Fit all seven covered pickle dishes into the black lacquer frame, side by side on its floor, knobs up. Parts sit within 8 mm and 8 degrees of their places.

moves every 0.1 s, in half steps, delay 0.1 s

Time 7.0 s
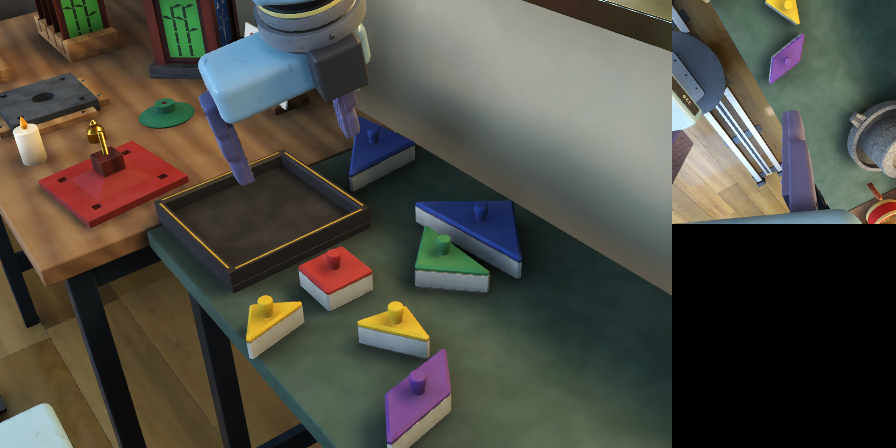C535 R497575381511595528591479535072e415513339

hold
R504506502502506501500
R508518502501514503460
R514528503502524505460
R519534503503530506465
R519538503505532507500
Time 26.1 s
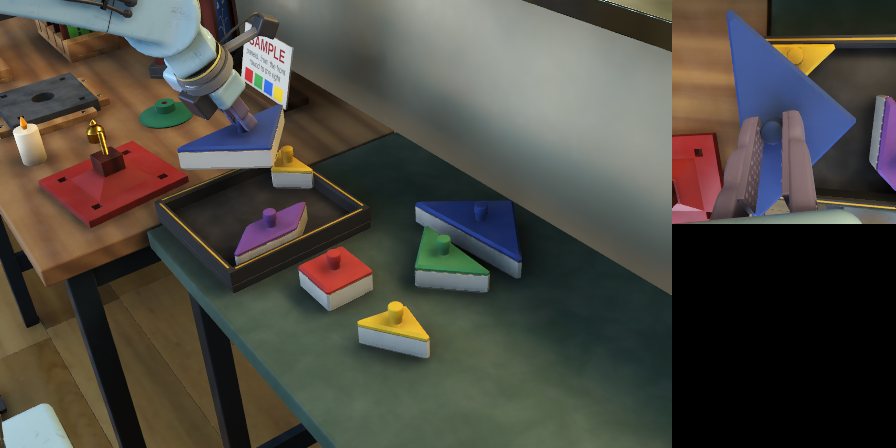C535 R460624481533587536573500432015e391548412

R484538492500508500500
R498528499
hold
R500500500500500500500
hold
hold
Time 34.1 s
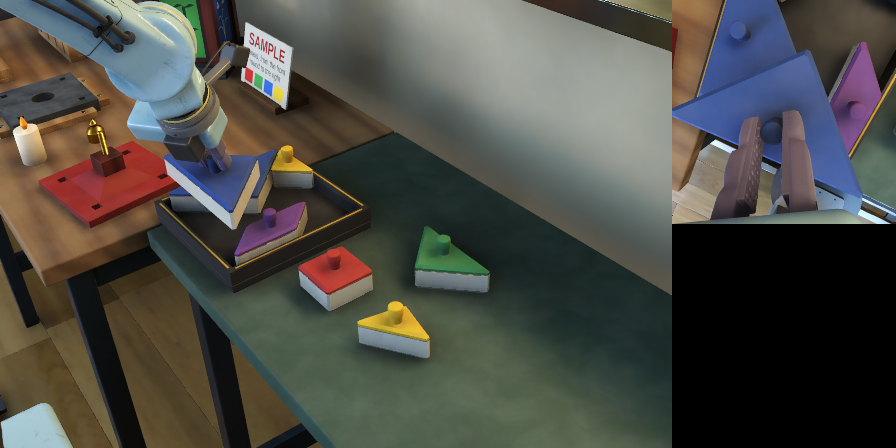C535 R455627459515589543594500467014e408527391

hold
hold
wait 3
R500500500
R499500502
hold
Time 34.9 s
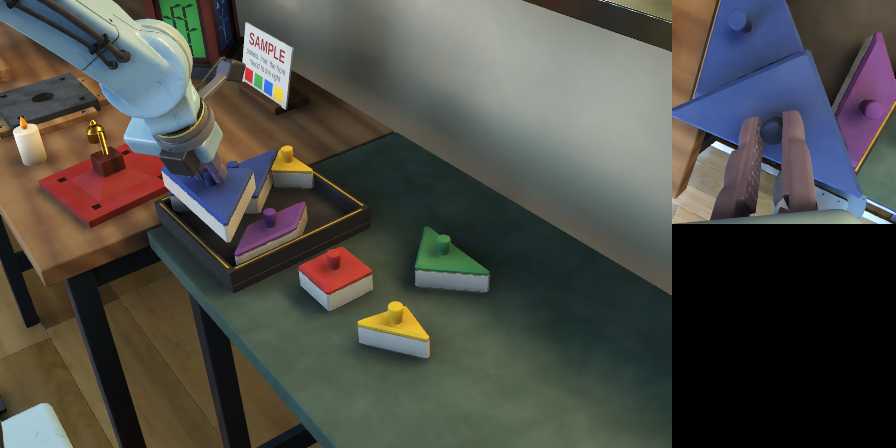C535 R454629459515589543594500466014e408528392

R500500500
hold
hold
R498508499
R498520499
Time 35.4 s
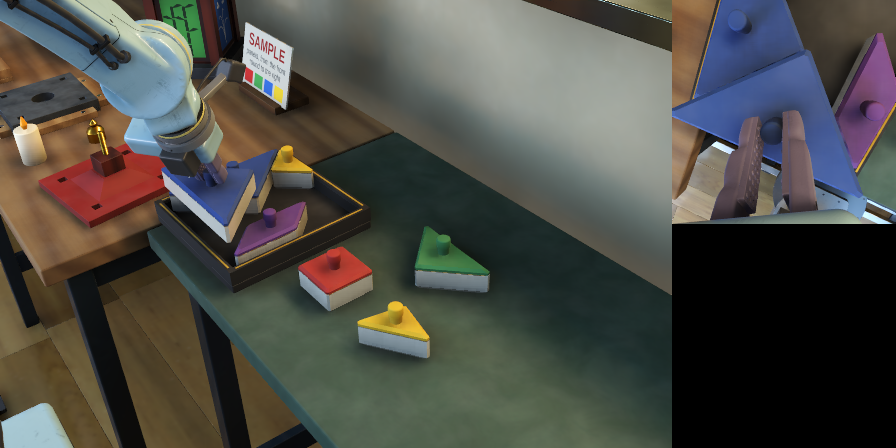C535 R454630459515589543594500466014e409528392

R500528500
R500532500
R500530500
R501524498
R499516497502500501500
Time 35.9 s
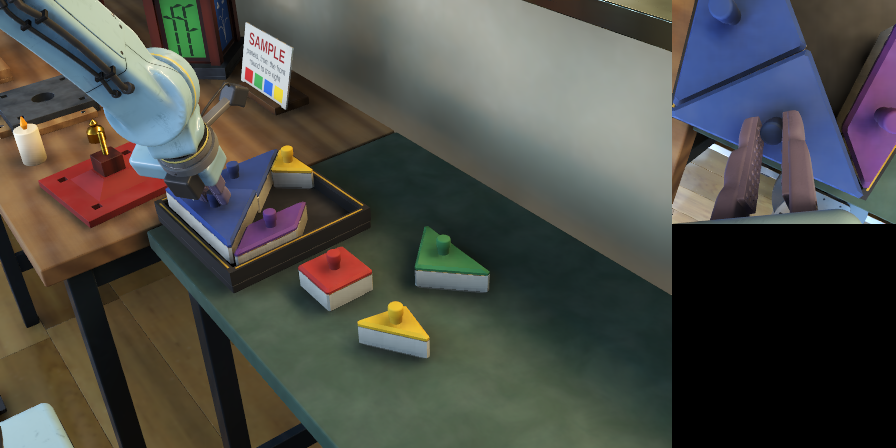C535 R454638459515589543594500466014e414530396

R500512500502500501512
R503506499
R503502499
hold
hold
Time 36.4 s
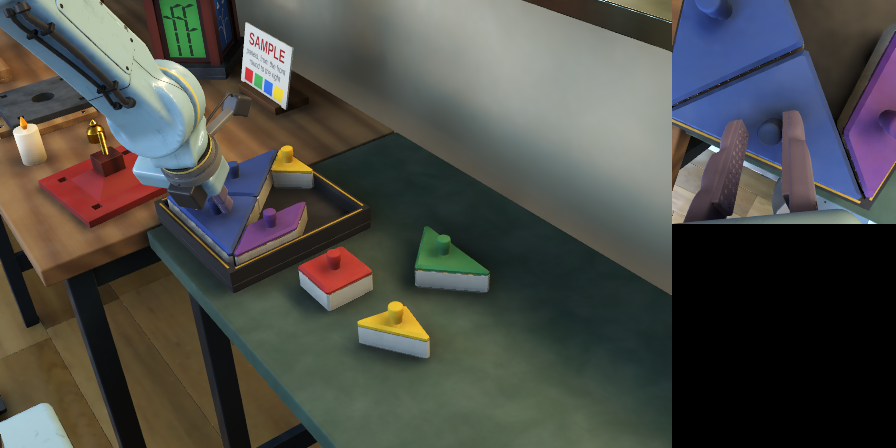C535 R455640459515589543594501466027e416530397

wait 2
R500470500e476492485
R505442494500502500504e461484471
R527442469498510499500
R557460444498522499500
R571480429497528501500
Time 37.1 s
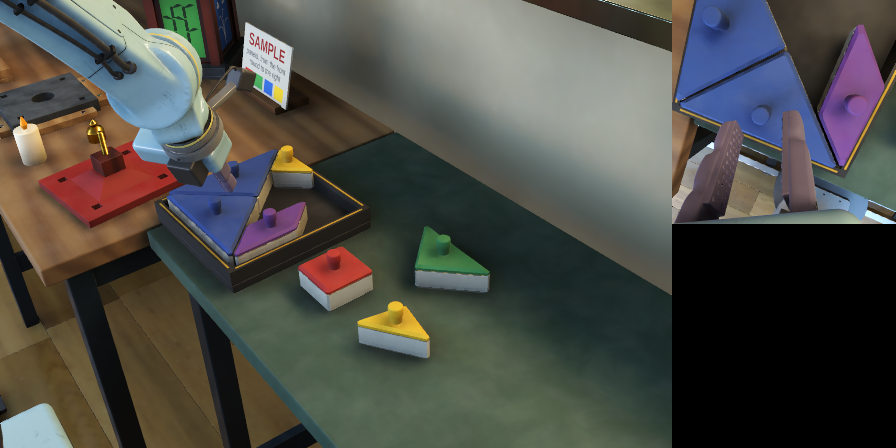C535 R461629453519589541591500458031e411526389

R574494424497530501500
R577500423497532501500
R578500421499532502500
R577500423497530501500
R577500423497530501500
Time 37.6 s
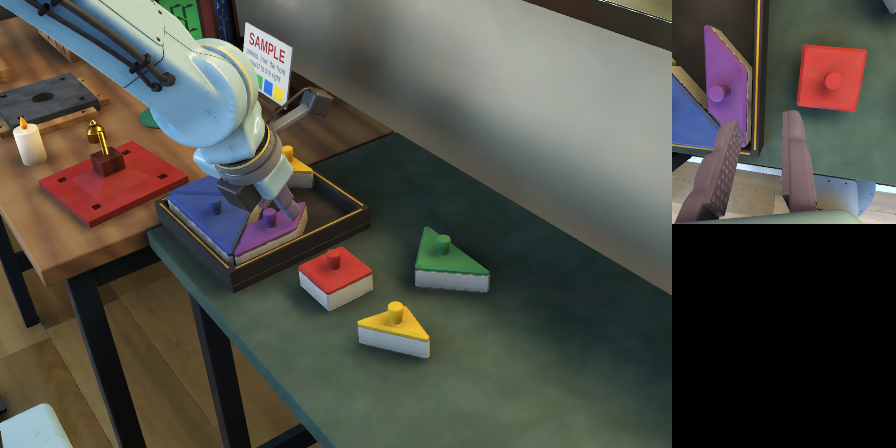C535 R482628432529590533575500434031e418524386

R574502424497532501500
R575502422499532502500
R574508424499530502500
R571518429497528501500
R552532448498522499500
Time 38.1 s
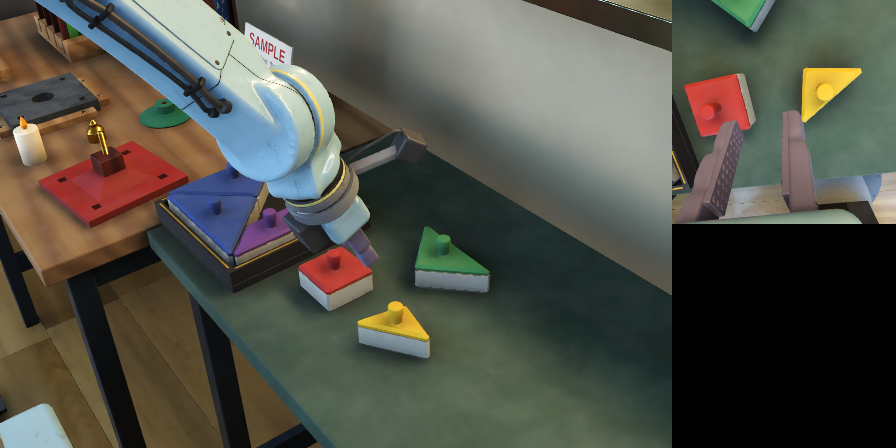C535 R503630411535591522553500415031e428526388

R531538467500514500500
R515524485
R504508497
hold
hold
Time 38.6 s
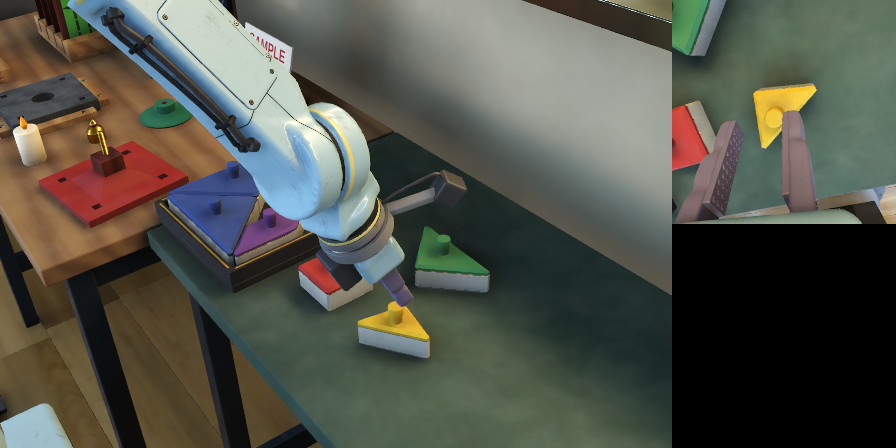C535 R507635406536591520547500412031e434528389

R502516501
R503534499
R503536499
R500524500500500500469
R498514504
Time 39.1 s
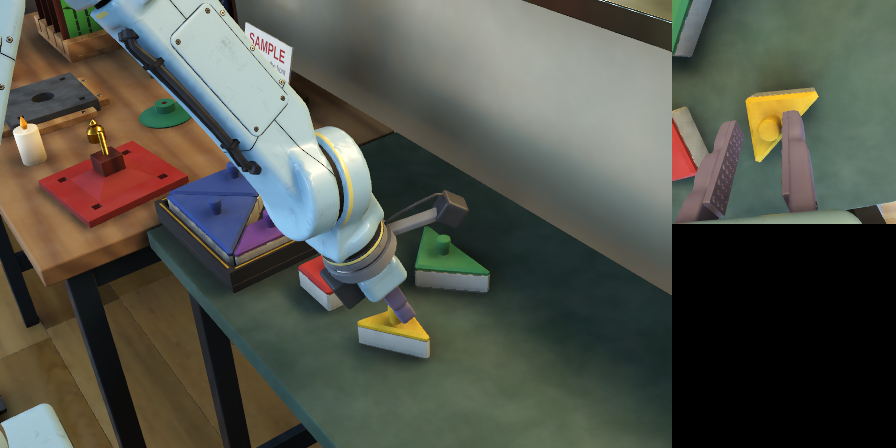C535 R507642406536591520547500412031e439530392

R497504505
hold
hold
R500500500
hold
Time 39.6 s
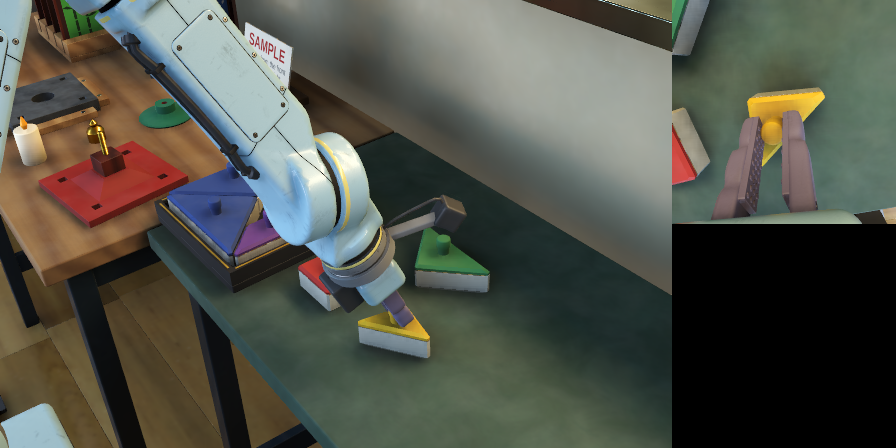C535 R507642407536591520547500412014e439531392

hold
hold
R500472500
R499444502
R492426511500494500500e443476479
R485422524500488500500e433480485
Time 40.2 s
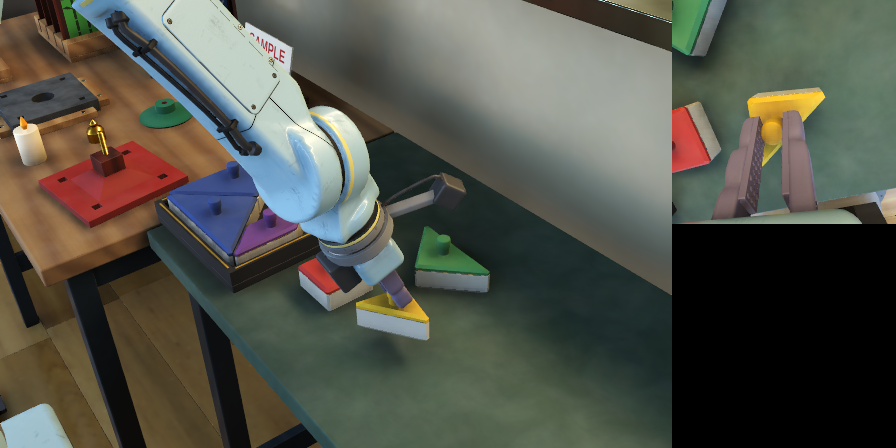C535 R506632408536591521549500413014e432526388

R474434536500480500500e444484482
R465454554498470499500e462486482
R459476564498466499500e479492489
R457492568500464500500
R458500566502464501500
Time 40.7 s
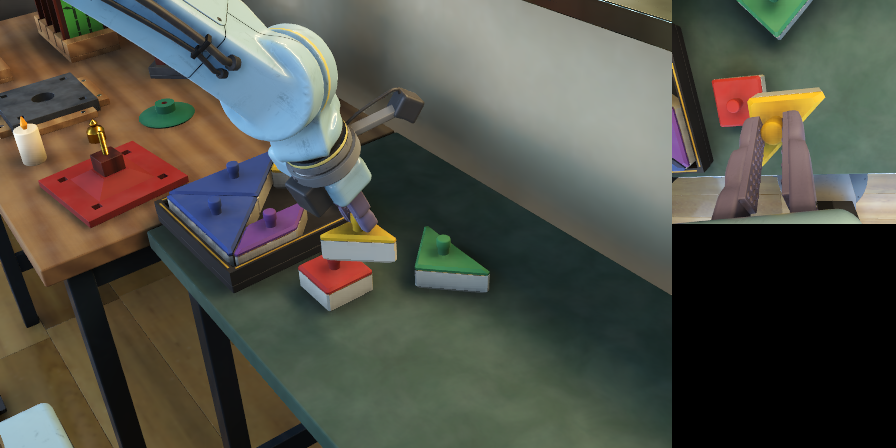C535 R497621423529591529571500429014e423523384

R457500568502464501500
R457498568500466500500
R457498568500466500500
R456500567500464500500
R457500565500464500500
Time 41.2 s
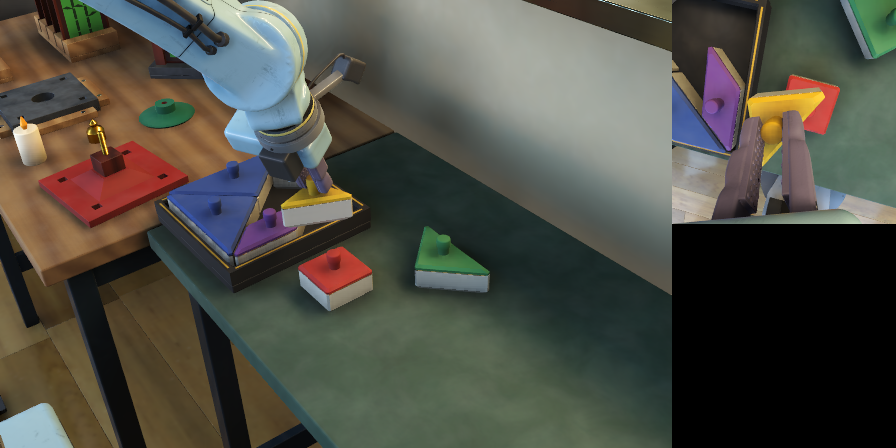C535 R485621442518591537590500457014e422524386

R457500568500464500500
R458500566502466501500
R457506565502466501500
R455514564500464500500
R468530549500474500500
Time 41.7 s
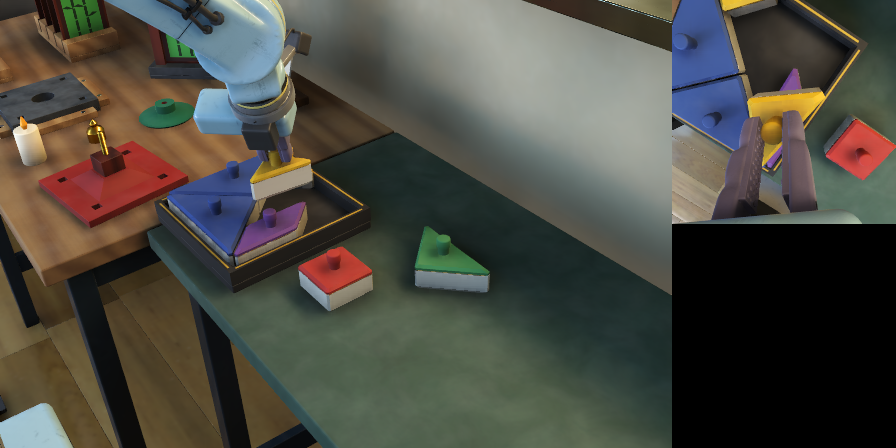C535 R472623460504591541599500490014e422528393

R487544520
R498536504500498500500
R500516500
hold
hold
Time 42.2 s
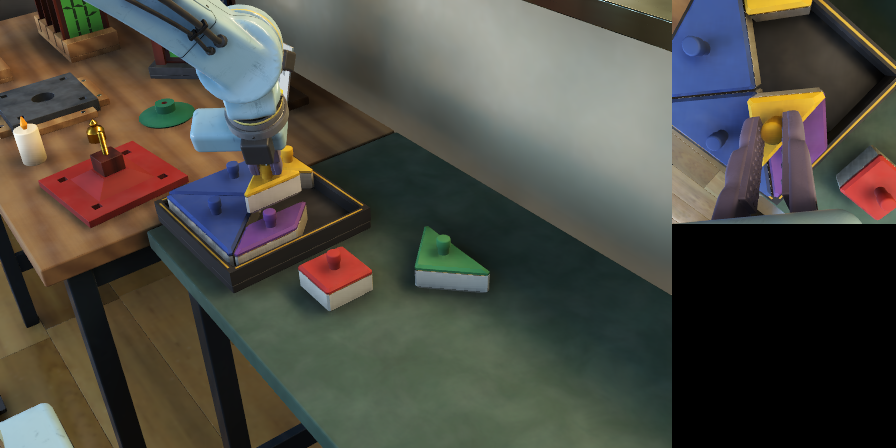C535 R471630463502591541600500494014e424531397

R500508500
R500518500
R500528500
R500534500
R500532500
R500526500
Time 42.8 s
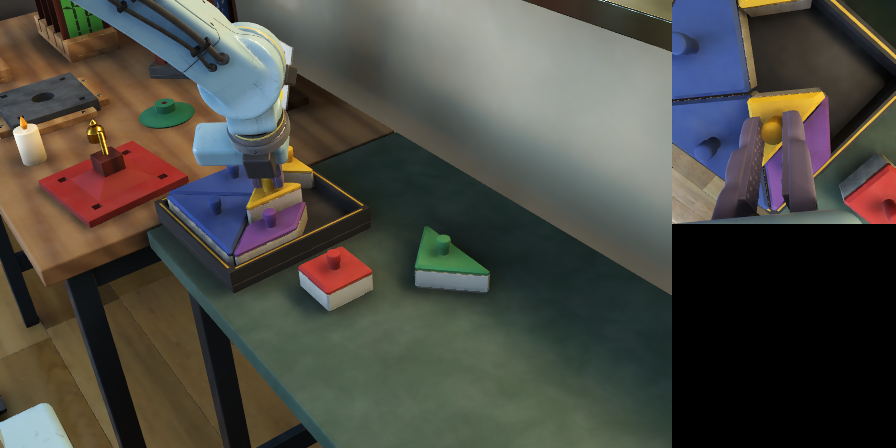C535 R470637463502591541600500494014e427534401

R500516500
R500510500502500501513
R503506499
R505502498500500500500
hold
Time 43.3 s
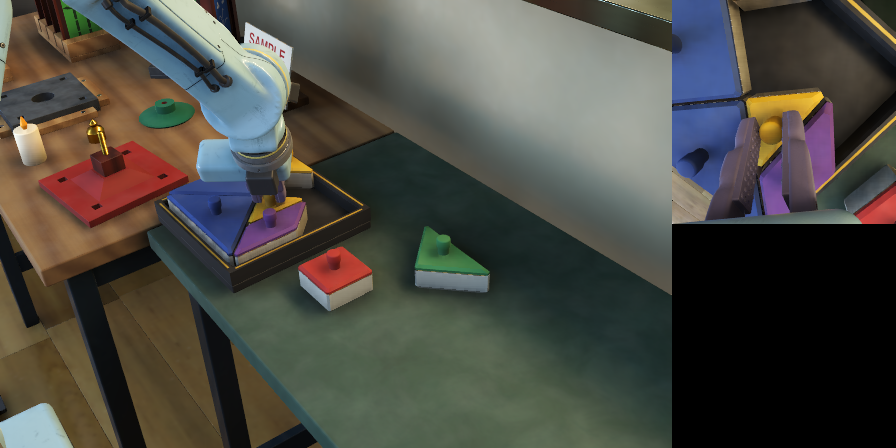C535 R471640463502591542600500494022e429535402

hold
hold
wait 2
R500470500
R503444495500500500504
R521442468501502498500
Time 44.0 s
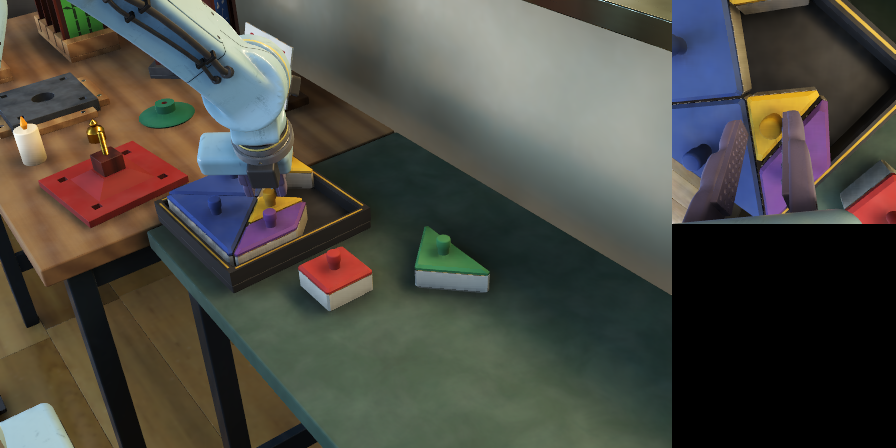C535 R471636463502591541600500494027e428534401

R542458441501504498500
R555474421500506500500
R560492416502506501500
R561508415502506501500
R556518419500506500500
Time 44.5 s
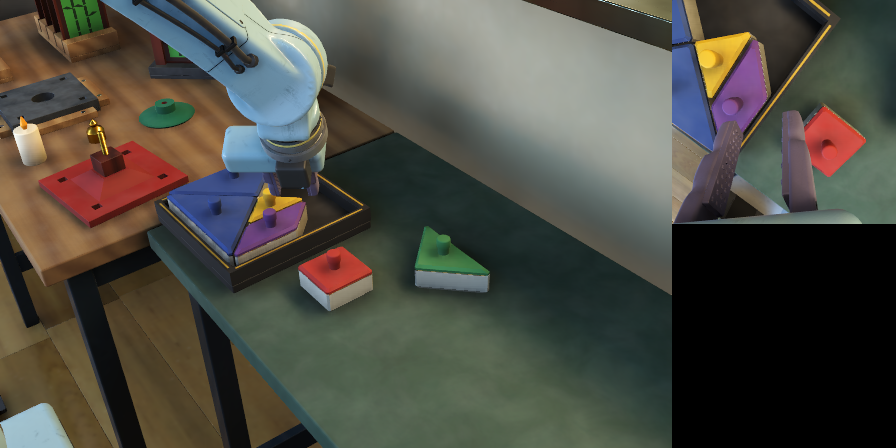C535 R486628442504590543599500489031e434526387

R540530442500506500500
R525538466
R512526486
hold
hold
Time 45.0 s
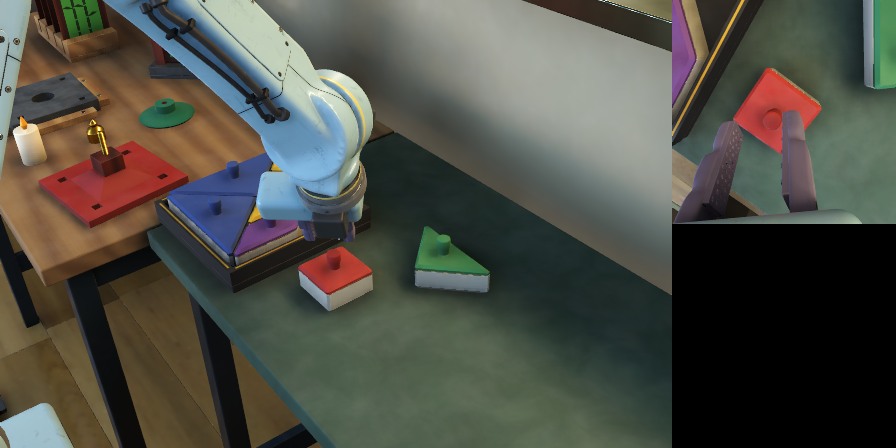C535 R492635433505590542599500487031e441527386

R500502500
hold
hold
R497518501
R496538500
R498538499
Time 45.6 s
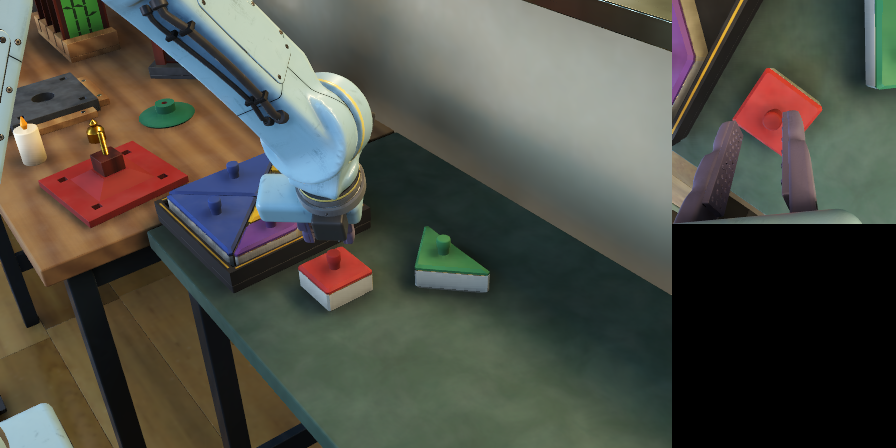C535 R492636433505590542599500487031e442528387

R500528500500500500469
R497514501
R496504500
R496500500
hold
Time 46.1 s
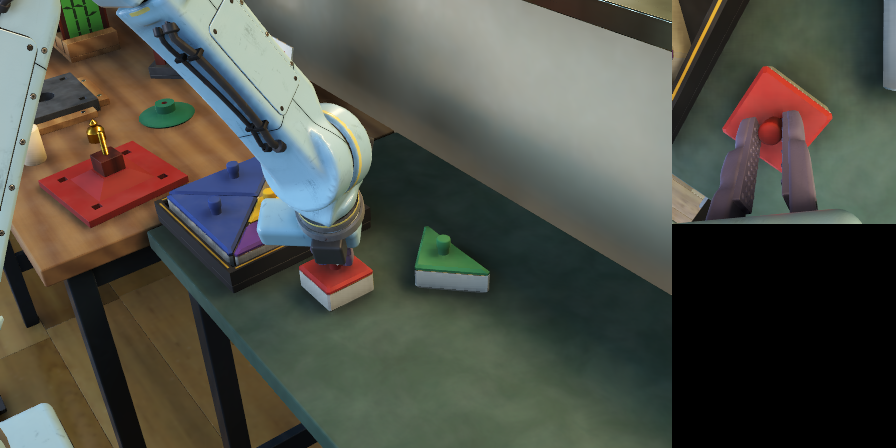C535 R491643433505591542599500487015e445531390

hold
hold
hold
R500470500
R499438502
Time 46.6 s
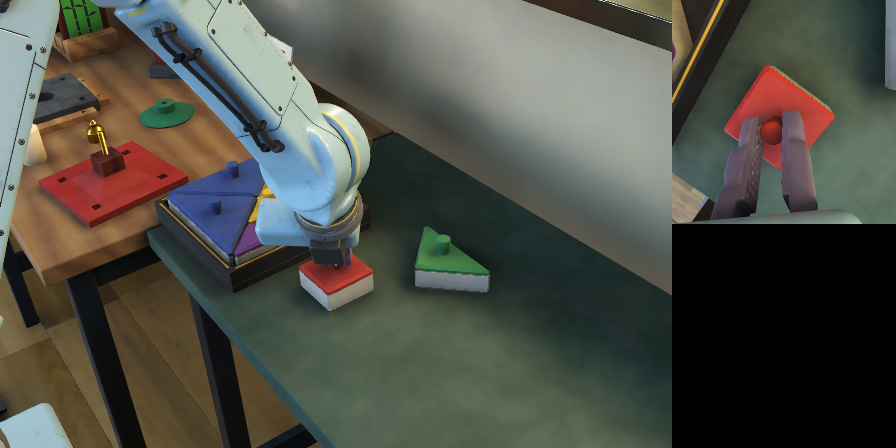C535 R491642433505591542599500487014e445531390

R495414506500506500500
R492410520500512500500
R485432542500522500500e439486495
R479462561500532500500
R474486570500536500500
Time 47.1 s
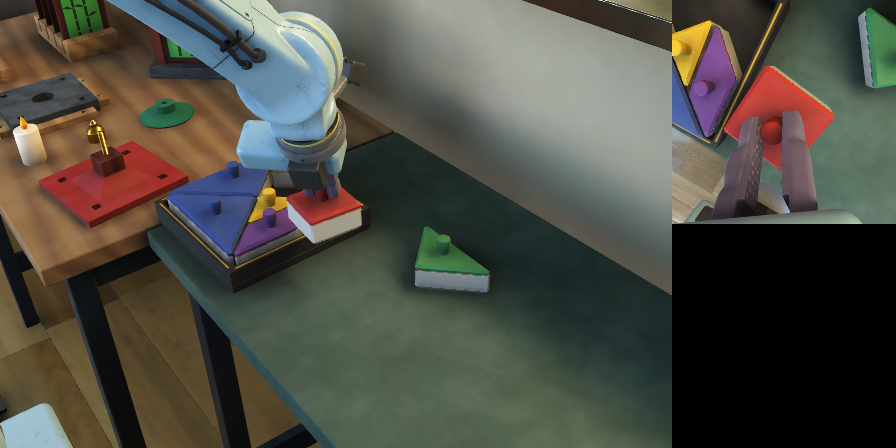C535 R488622440511590541597500474014e432524383

R474494570500538500500
R474500570500538500500
R473502569500538500500
R474500567500538500500
R473502569500538500500
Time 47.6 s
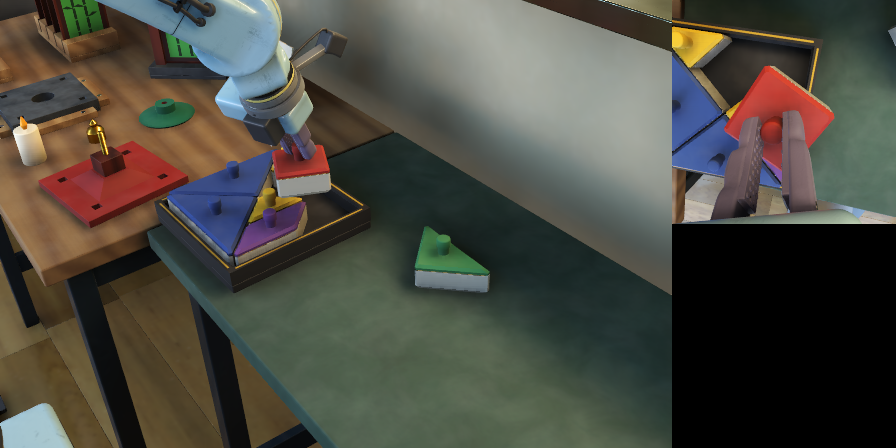C535 R481621459524591535581500442014e415531397

R473510569500536500500
R474518566500534500500
R485536542500522500500e452570556
R494546515501510498500e475552539
R501532503e493522517
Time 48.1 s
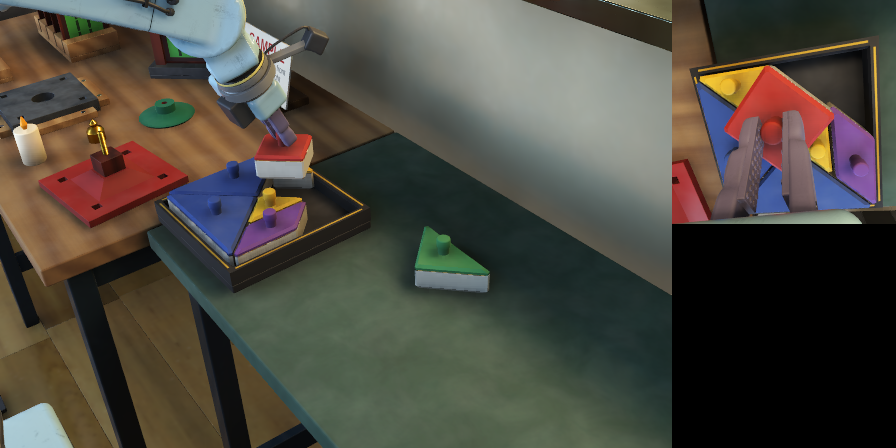C535 R475627474533591526563500422014e398549415

Re501504503
hold
hold
R498506499499498502500
R499516497
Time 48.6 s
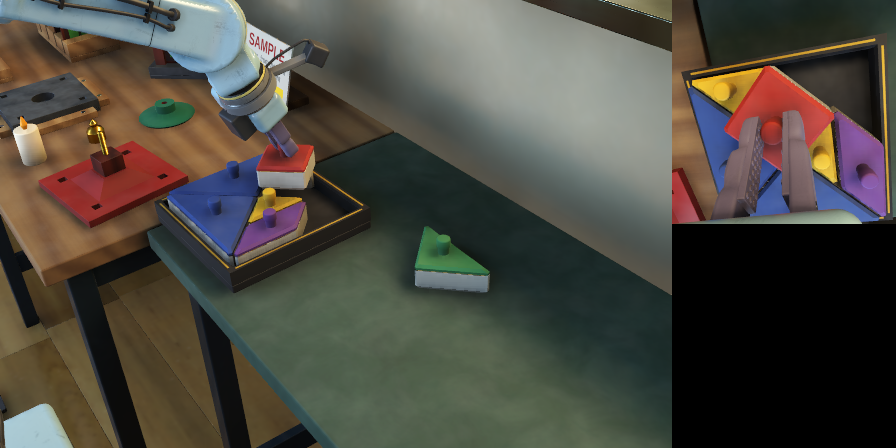C535 R475630474534590526562500422014e397552417

R499526497
R498532499
R500532500
R500526500
R500518500
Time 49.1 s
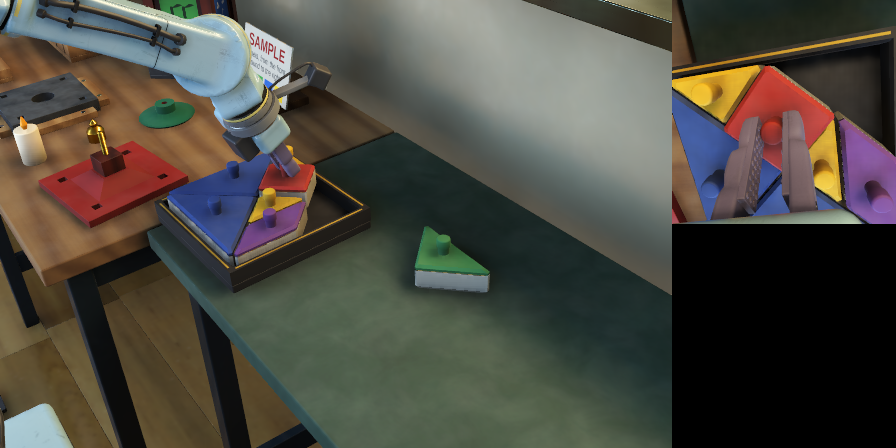C535 R475638474533591526563500422014e398555419

R500510500501500498512
R503504499
R502502496
hold
hold
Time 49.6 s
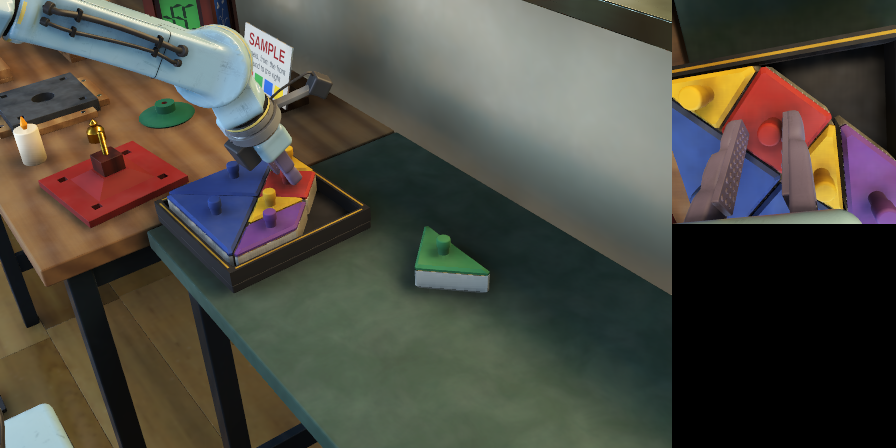C535 R476640473534590527563500422027e399555420

hold
R500470500
R505444496500502500504
R528444472500510500500
R557460451500522500500
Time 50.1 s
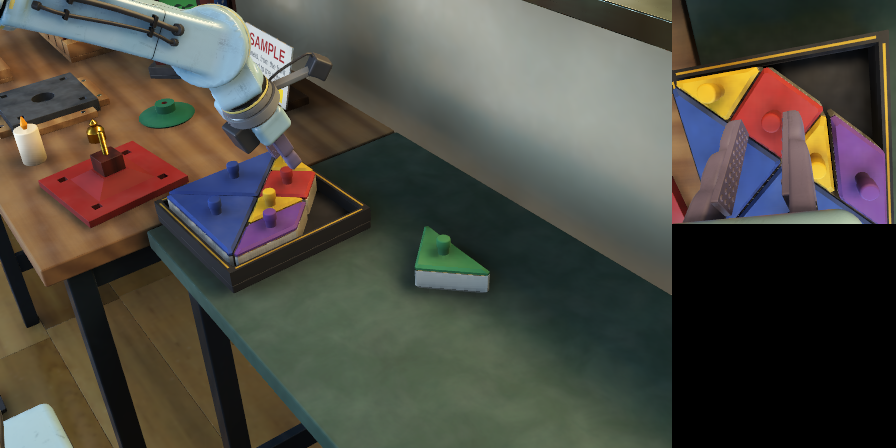C535 R478631471535590526560500420031e398551417

R574476437500528500500
R577492432500530500500
R580498429500532500500
R579500431501532498500e530526525
R579502431501532498500e532532528
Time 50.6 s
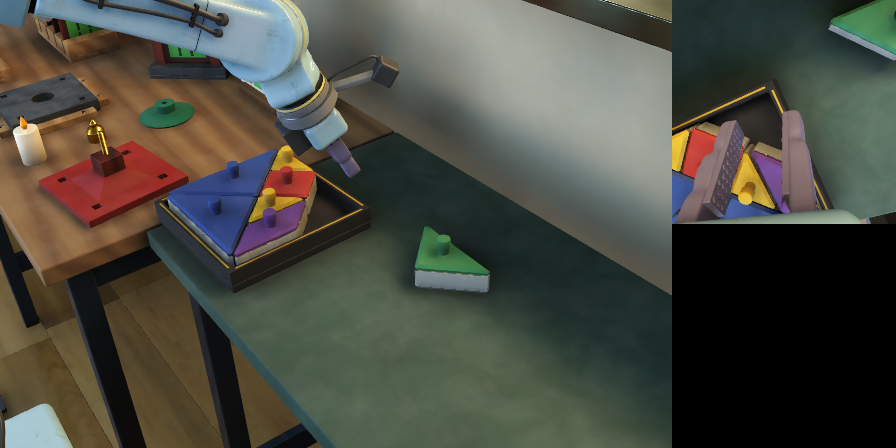C535 R500628452541590515535500406031e407553420

R578502433501530498500
R579508431501530498500
R575518435498530499500e551538527
R554532454498522499500e537550533
R532538474501512498500e523542526
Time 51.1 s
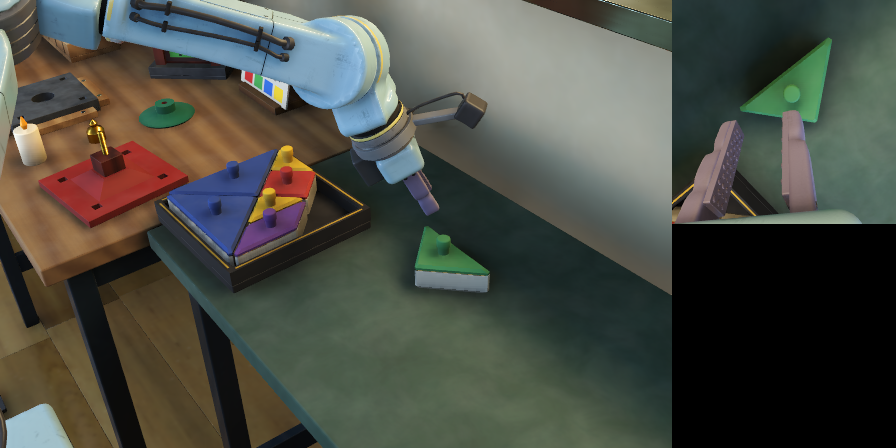C535 R519632436544590504508500400031e419562426

R513524489501506498500e511522513
hold
R500500500
R500500500
R500502500
R498520499
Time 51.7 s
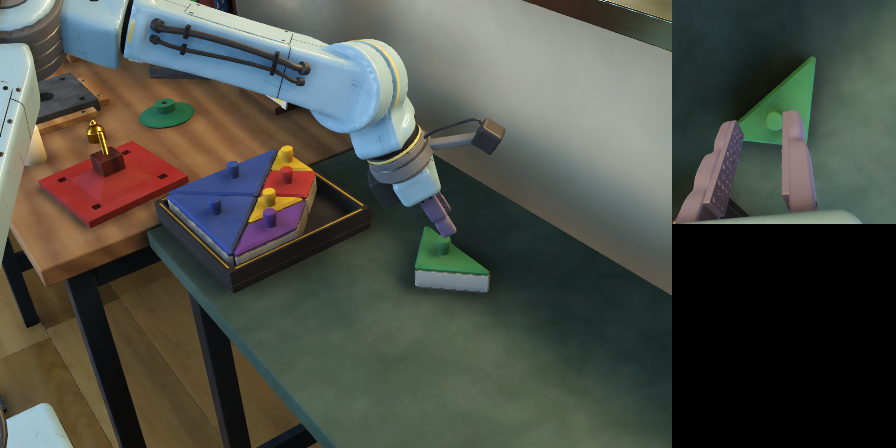C535 R521635434545589503506500400031e421565428

R500538500
R500538500
R500526500500500500469
R499514502
R500504504
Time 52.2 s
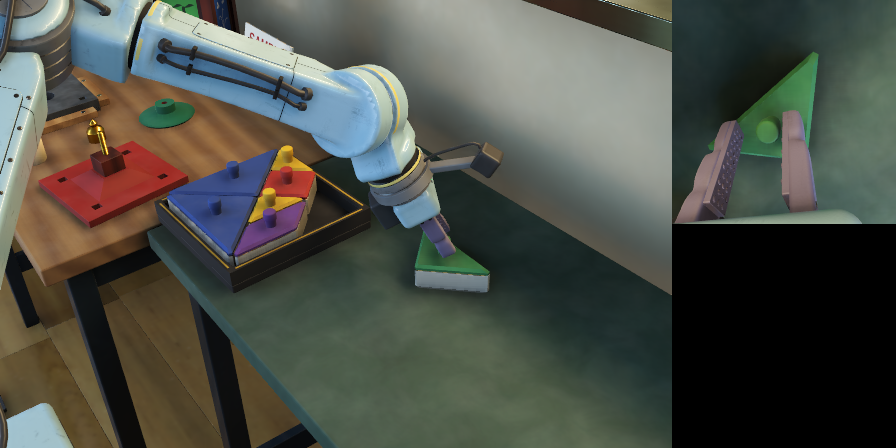C535 R521642434545589503506500400030e422568430

hold
hold
hold
hold
hold
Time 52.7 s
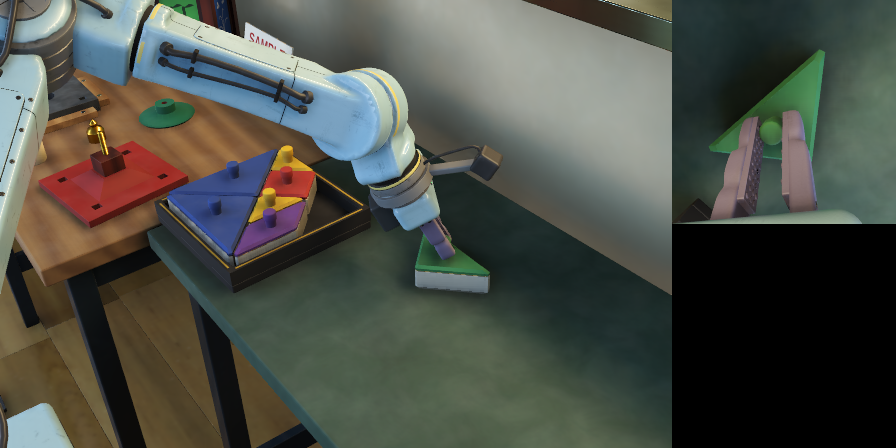C535 R521643435545589503506500400014e422569430

R500470500
R499438502500498500500
R492420503500488500500
R488420505500478500500
R483442507500470500500
